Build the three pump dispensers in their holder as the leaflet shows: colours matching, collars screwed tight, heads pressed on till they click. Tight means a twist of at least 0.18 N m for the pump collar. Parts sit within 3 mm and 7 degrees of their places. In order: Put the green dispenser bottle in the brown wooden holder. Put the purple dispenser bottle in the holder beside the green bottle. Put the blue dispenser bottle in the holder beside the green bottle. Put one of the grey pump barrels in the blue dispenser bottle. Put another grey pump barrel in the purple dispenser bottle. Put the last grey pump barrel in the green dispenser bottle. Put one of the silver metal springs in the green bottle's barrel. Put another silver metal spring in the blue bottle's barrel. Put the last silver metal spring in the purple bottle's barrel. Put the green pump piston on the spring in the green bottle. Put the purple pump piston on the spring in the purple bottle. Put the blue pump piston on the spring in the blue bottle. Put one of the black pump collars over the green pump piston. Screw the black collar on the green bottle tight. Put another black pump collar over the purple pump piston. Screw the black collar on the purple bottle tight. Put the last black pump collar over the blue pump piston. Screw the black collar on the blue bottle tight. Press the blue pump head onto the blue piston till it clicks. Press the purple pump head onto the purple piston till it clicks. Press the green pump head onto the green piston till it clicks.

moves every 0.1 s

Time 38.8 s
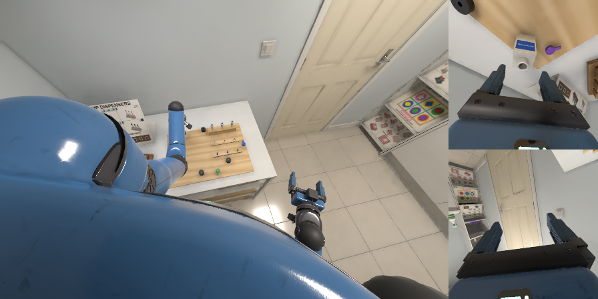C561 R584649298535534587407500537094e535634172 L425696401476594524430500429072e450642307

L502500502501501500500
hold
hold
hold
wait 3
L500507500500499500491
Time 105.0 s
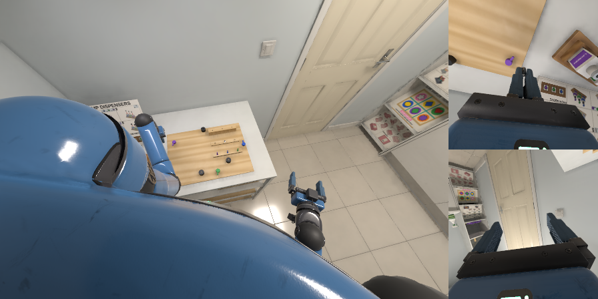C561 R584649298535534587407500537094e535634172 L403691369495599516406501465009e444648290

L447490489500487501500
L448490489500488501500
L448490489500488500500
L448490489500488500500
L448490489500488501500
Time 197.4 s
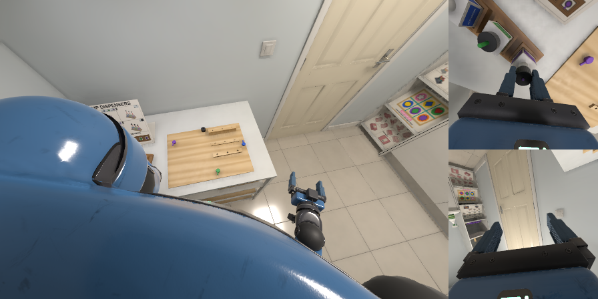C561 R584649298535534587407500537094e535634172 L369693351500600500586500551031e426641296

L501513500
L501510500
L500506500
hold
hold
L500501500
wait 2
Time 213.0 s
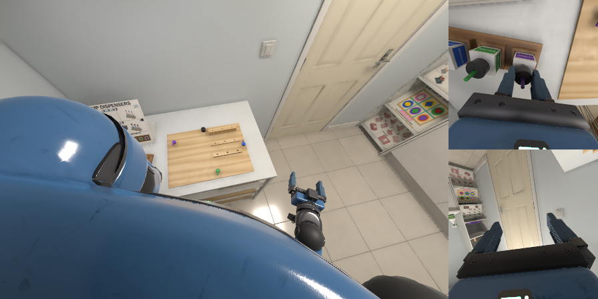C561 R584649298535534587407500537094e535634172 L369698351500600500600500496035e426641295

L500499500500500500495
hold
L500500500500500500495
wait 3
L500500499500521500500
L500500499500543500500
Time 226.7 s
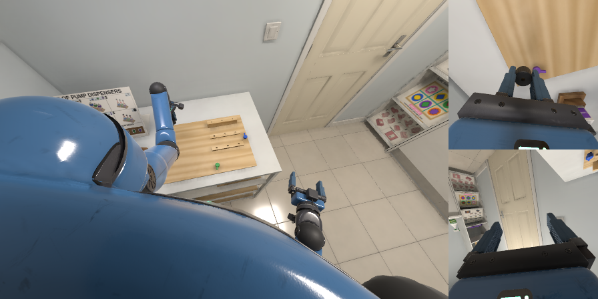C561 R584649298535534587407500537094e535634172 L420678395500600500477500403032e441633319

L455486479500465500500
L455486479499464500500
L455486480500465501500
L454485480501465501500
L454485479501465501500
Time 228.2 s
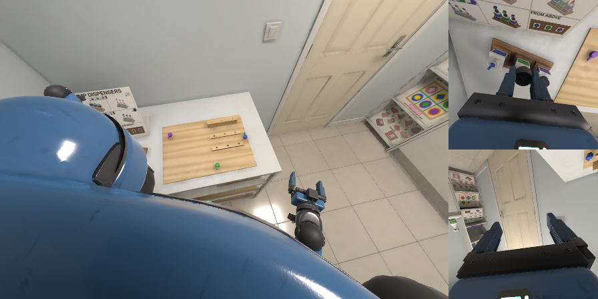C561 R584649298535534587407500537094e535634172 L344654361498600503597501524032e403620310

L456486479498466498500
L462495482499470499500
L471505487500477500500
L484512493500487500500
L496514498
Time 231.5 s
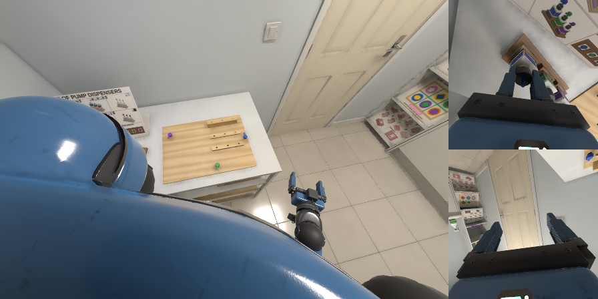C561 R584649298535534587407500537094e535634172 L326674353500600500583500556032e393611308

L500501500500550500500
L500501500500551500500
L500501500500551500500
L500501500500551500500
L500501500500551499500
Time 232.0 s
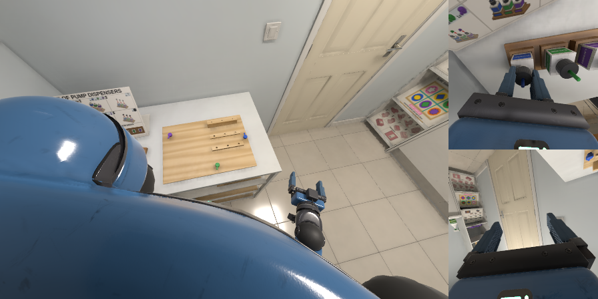C561 R584649298535534587407500537094e535634172 L326674353500600500593500464032e393611308

L500501500500551499500
L501501500500551500500
L501501499500551500500
L501501499500551499500
L500501500500551499500
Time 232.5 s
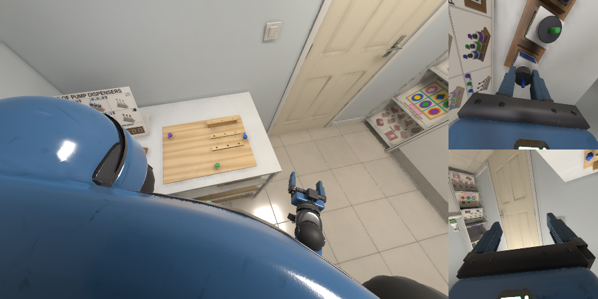C561 R584649298535534587407500537094e535634172 L326674353500600500523500403032e393611308

L500501500500551500500
L501501499500551500500
L500501499499551500500
L500501500499550500500
L500501499499550500500
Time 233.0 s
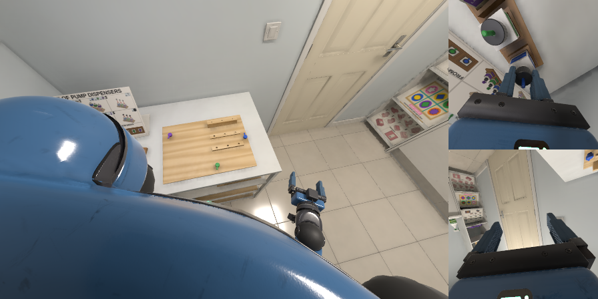C561 R584649298535534587407500537094e535634172 L326675353500600500426500433032e392611308

L500501499500551500500
L500501499500551500500
L500501500499551500500
L500501500499551500500
L500501499500551500500
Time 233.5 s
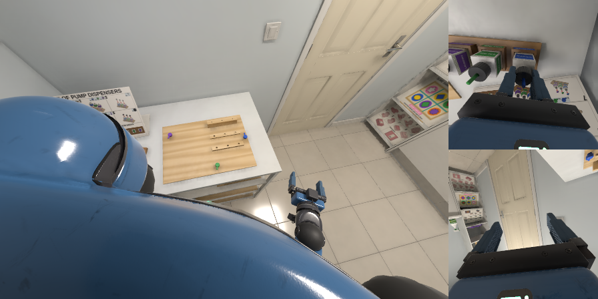C561 R584649298535534587407500537094e535634172 L326675353500600500403500523032e392610309

L500501499500551500500
L500501500500550501500
L500501500500550501500
L500501500500551500500
L499501500500551500500
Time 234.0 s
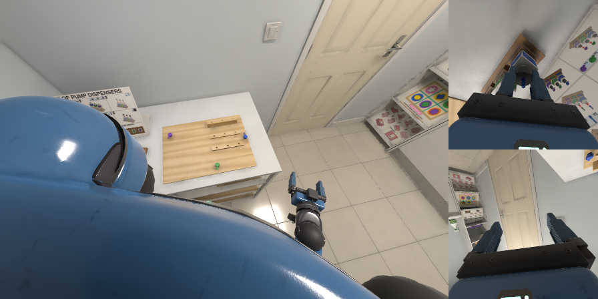C561 R584649298535534587407500537094e535634172 L326675353499600500464500593032e393611308

L500501500500551500500
L500501500500551500500
L500501500500547500513
L500501500500529500500
L500501500500510500500
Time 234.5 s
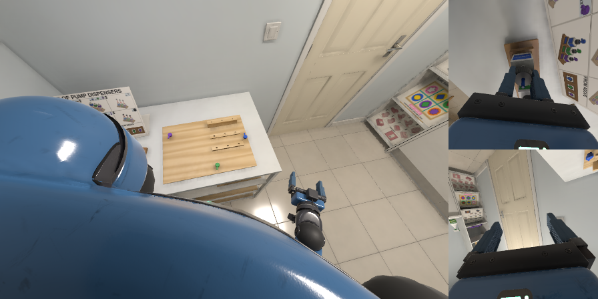C561 R584649298535534587407500537094e535634172 L326675353499600500535500594032e393611308

L500501500500502500500
hold
hold
hold
hold
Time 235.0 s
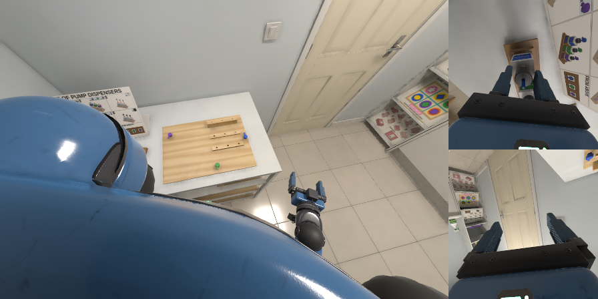C561 R584649298535534587407500537094e535634172 L326675352500600500537500593045e393611308

L500499500500496500500
L500498500500477500500
L500499500500456500500
L500499500500447500500
L500500500500447500500
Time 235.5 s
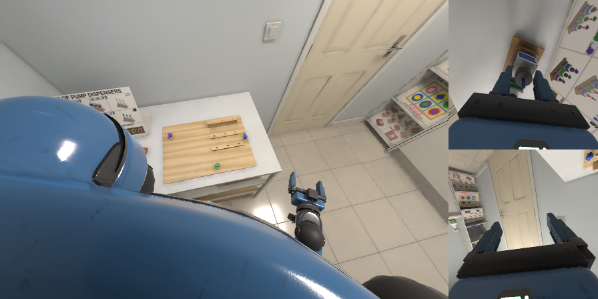C561 R584649298535534587407500537094e535634172 L326675353500600500473500596045e393611308

L500500500500447500500
L500499500500446500500
L500499500500446500500
L500499500500446500500
L501500500500446500500
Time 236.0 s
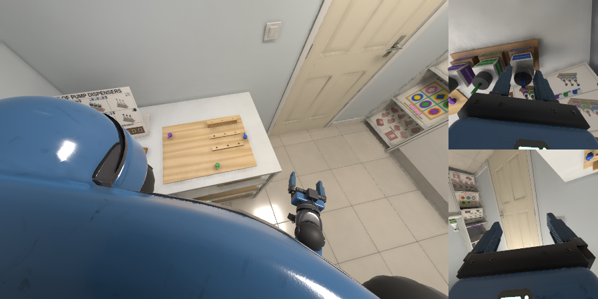C561 R584649298535534587407500537094e535634172 L326675353500600500404500527045e393611308

L501500500500446500500
L500500499500446500500
L500499499500446500500
L500499500500446500500
L500499500500446500500
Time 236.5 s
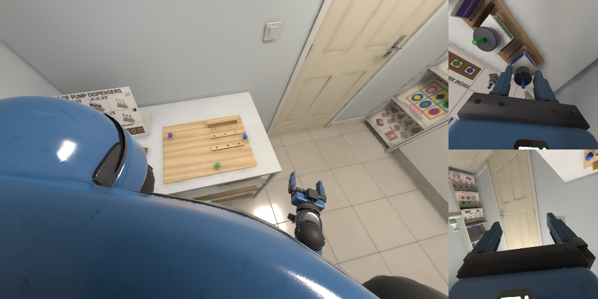C561 R584649298535534587407500537094e535634172 L326675352500600499421500439045e393611308

L500499500500447500500
L500500500500447500500
L500500500500446500500
L500499500500446500500
L500499500501446500500
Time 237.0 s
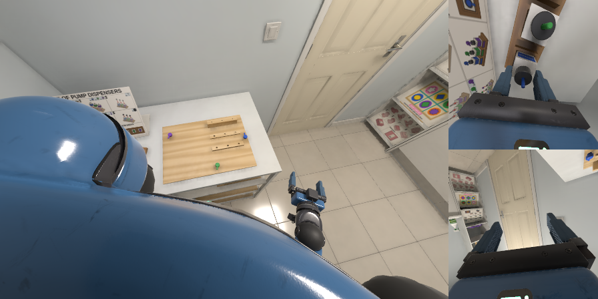C561 R584649298535534587407500537094e535634172 L326675352500600500521500402045e392610309

L500499500501446500500
L501500500500446500500
L501500500500446500500
L500500500500447500500
L500499500500447500500
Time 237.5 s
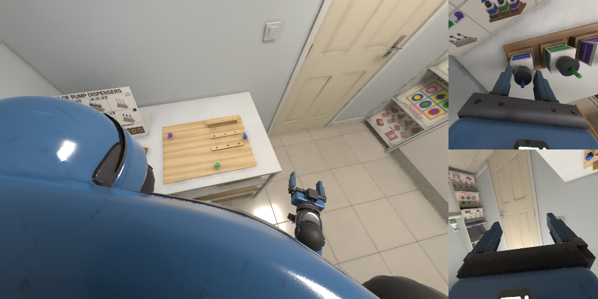C561 R584649298535534587407500537094e535634172 L326675353500600500595500467045e393611308

L500499500500446500500
L500500500500446500500
L500500500500446500500
L500499500500450500500
L500499500500469500500
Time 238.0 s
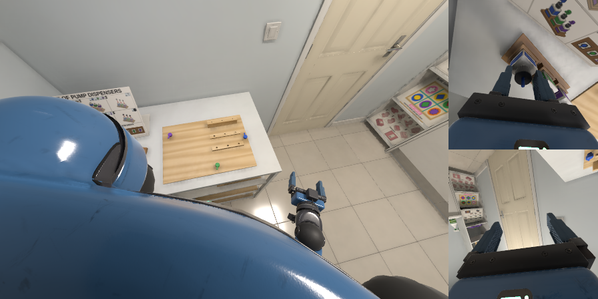C561 R584649298535534587407500537094e535634172 L326674353500600500581500559045e393611308

hold
L500500500500498500500
L500500500500500500495
hold
hold
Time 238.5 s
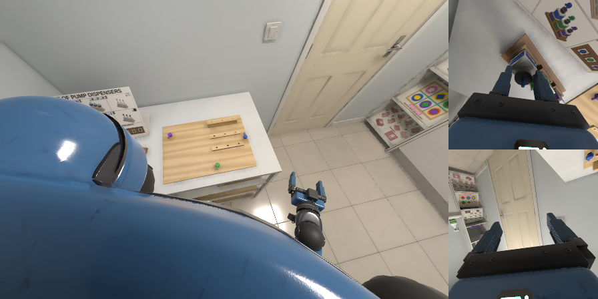C561 R584649298535534587407500537094e535634172 L326674353500600500578500562045e393611308

hold
hold
L500500500500500500495
hold
L500499500500500500495
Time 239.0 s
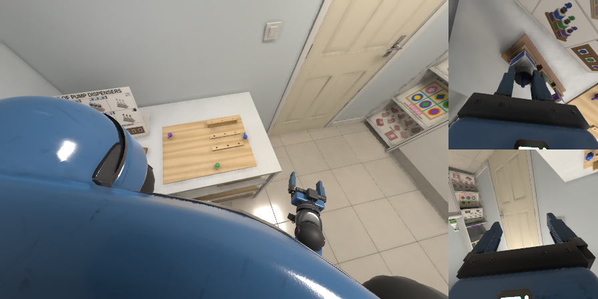C561 R584649298535534587407500537094e535634172 L326674353500600500578500562033e393611308

hold
L500500500500500500495
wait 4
L500500500500523500500
L500500499500546500500
L500500499500553500500
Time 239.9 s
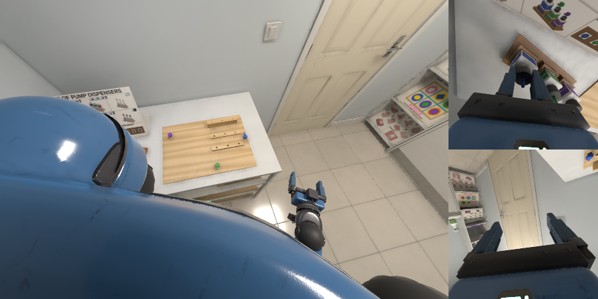C561 R584649298535534587407500537094e535634172 L326675353500600500595500532033e393611308

L500500499500553500500
L500500500500554500500
L500500500500554500500
L500500500500554500500
L500500500500554500500
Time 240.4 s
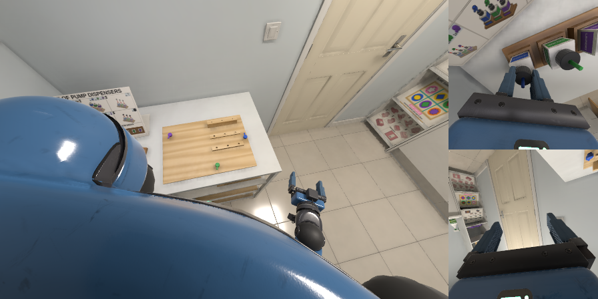C561 R584649298535534587407500537094e535634172 L326675353500600500577500436033e392611308

L500500500500554500500
L499500500500554500500
L499500500500554500500
L500500500500554500500
L500500500500554500500
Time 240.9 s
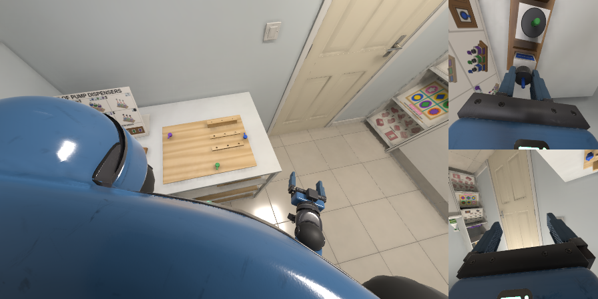C561 R584649298535534587407500537094e535634172 L326675353501600500485500401033e392610309

L500500500500554500500
L500500500500554500500
L500501500500554500500
L500501500500554500500
L500500500500554500500
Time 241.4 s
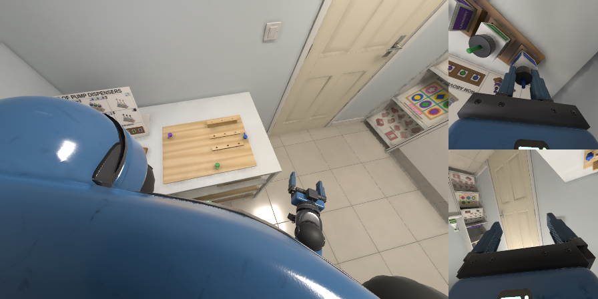C561 R584649298535534587407500537094e535634172 L326675353501600499412500453033e392610309

L500501500500554500500
L500501500500554500500
L500501500500554500500
L500501500500554500500
L500501500500554500500
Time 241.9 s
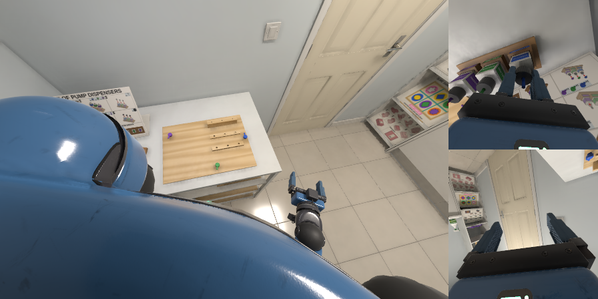C561 R584649298535534587407500537094e535634172 L326675353500600499414500552033e392610309

L500501500500553500500
L500501500500553500500
L500501500500554500500
L500501500500554500500
L500501500500550500513
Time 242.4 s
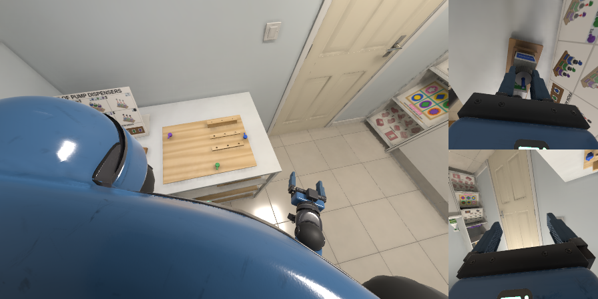C561 R584649298535534587407500537094e535634172 L326675353500600500500500600033e393611308

L500501500500531500500
L500501500500511500500
hold
L500499500
hold
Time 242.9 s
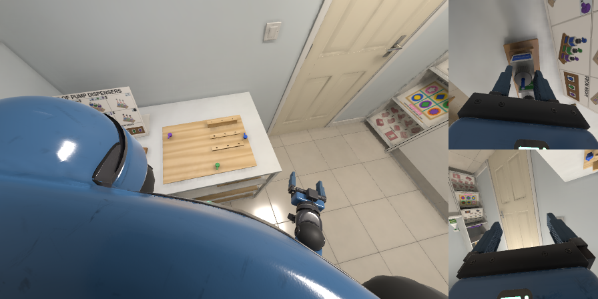C561 R584649298535534587407500537094e535634172 L326676353500600500537500593046e393611308

L500499500500496500500
L500500500500478500500
L500500500500459500500
L500500500500451500500
L500499500500449500500
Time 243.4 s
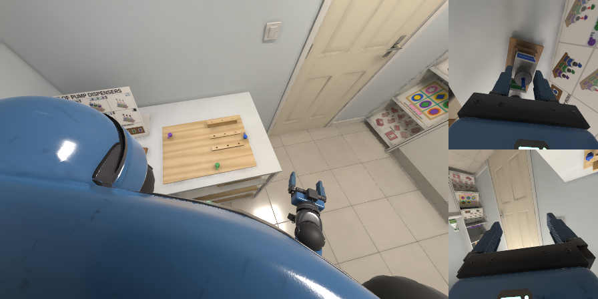C561 R584649298535534587407500537094e535634172 L326676353500600500495500600046e393611308

L500499500500448500500
L500499500500448500500
L501500500500449500500
L501500500500449500500
L500500499499449500500
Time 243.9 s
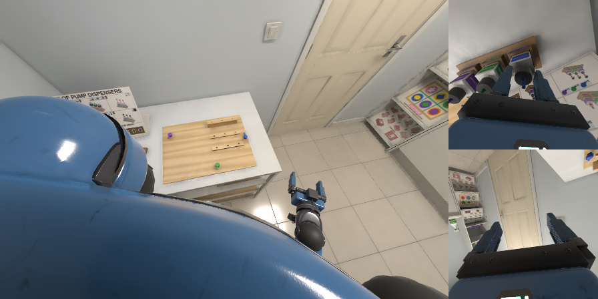C561 R584649298535534587407500537094e535634172 L326675353500600500410500543046e393611308

L500499499499448500500
L500499500500448500500
L500500500500449500500
L500500500500449500500
L500499500500448500500
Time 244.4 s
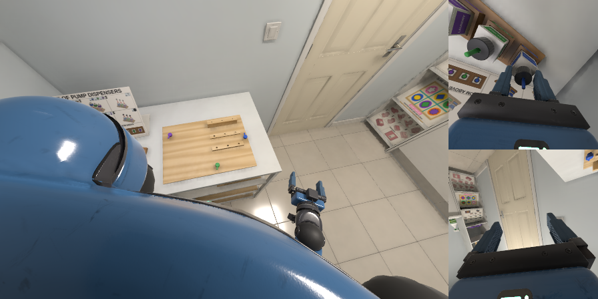C561 R584649298535534587407500537094e535634172 L326675353500600499414500449046e392610309

L500499500500449500500
L500500500500449500500
L500500500500448500500
L500499500500448500500
L500499500500449500500
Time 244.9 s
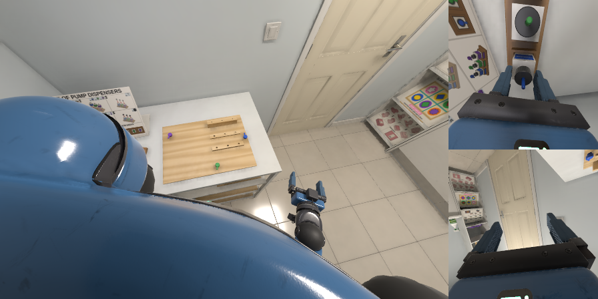C561 R584649298535534587407500537094e535634172 L326675353501600500485500401046e392610309

L500500500500449500500
L500500500500448500500
L500499500500449500500
L500499500500449501500
L501500500500449501500
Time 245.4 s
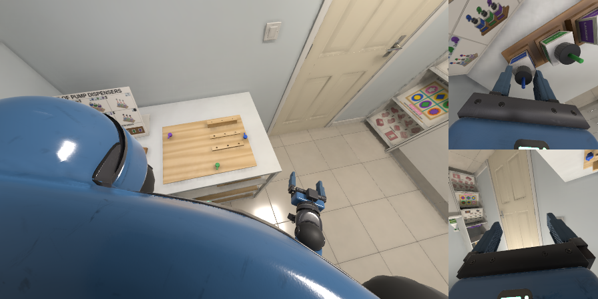C561 R584649298535534587407500537094e535634172 L326675353500600500580500440046e392611308

L501500500500449500500
L500500500500448500500
L500500500500448500500
L500500500500452500500
L500499500500471500500
